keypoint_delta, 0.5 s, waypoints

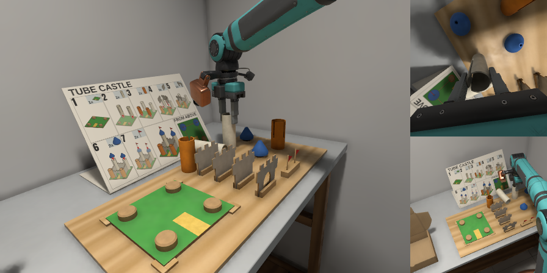R 66 196 754, 0 100 0, 59 0 -81, 44. Camera 313, -2 32 95, 100 7 0

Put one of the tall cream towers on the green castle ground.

R497469494502500498494501503
